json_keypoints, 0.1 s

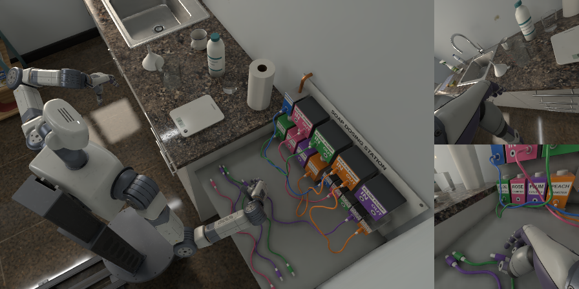R 391 -502 22, 27 63 -73, 92 -39 0, 15, tips 15 26 125, 15 69 125, 7 43 74, -10 40 66, -21 39 60. L 402 198 271, 0 0 -100, -100 0 0, 96, tips 15 12 123, 21 -106 124, 4 -106 125, -13 -107 122, -28 -104 102. Base. Camera -152 -688 1375, 42 26 -87, 47 -88 -4
{"right": {"points": [358.6, -577.4, 109.0, 374.9, -494.8, 21.7, 407.1, -508.6, 21.7], "thumb": [15.4, 25.7, 124.8], "index": [15.4, 68.6, 125.0], "middle": [6.6, 43.0, 73.9], "ring": [-10.0, 40.1, 65.7], "little": [-21.3, 39.1, 59.5]}, "left": {"points": [402.4, 198.3, 391.5, 344.2, 198.2, 271.5, 460.2, 198.3, 271.4], "thumb": [15.1, 12.0, 123.1], "index": [21.1, -105.7, 124.2], "middle": [4.0, -106.2, 125.3], "ring": [-12.5, -106.9, 121.5], "little": [-28.1, -104.4, 102.2]}, "base": [0.0, 0.0, 0.000]}

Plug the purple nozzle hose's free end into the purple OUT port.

{"right": {"points": [366.7, -580.2, 108.0, 383.3, -497.8, 20.7, 415.4, -511.6, 20.7], "thumb": [15.6, 25.1, 124.7], "index": [15.3, 68.2, 124.9], "middle": [6.5, 43.3, 73.2], "ring": [-10.1, 40.1, 65.1], "little": [-20.6, 39.1, 58.9]}, "left": {"points": [401.9, 198.5, 391.6, 343.8, 198.4, 271.6, 459.8, 198.5, 271.5]}}
